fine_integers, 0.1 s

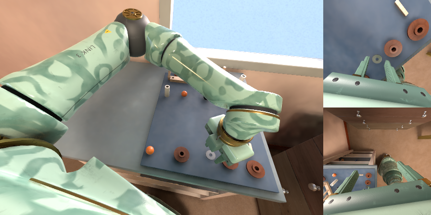R 389 -362 257, 0 0 -100, -84 -54 0, 110. L 368 -34 40, 0 0 -100, -67 -74 0, 44. Base. Head 30 52. Camera 171 37 433, 53 31 -79, 50 -87 0
38947,-36226,25731,-27549,15025,45,11000,36763,-3445,4033,29311,-11258,42,4354,0,0,0,5244,9065

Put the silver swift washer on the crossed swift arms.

38963,-36213,25728,-27551,15026,46,11000,36716,-3457,2851,29318,-11250,41,4354,-4,1,-1,5236,9065
